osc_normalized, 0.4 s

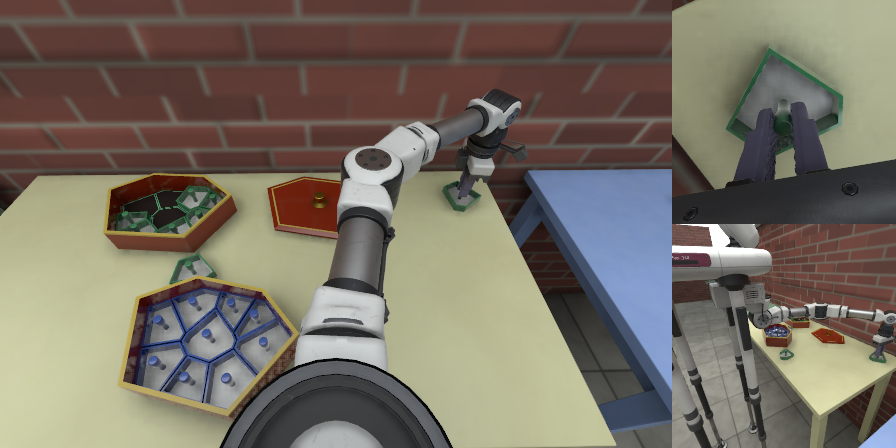R 827 -332 37, 0 0 -100, -99 10 0, 14. Base. Head 0 50. Camera 247 0 583, 65 0 -76, 0 -100 0

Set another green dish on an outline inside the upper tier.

[0.003, 0.028, 0.209, 0.001, 0.000, 0.028, 1.00, 0.000, 0.000, 0.000, 0.000, 0.000]
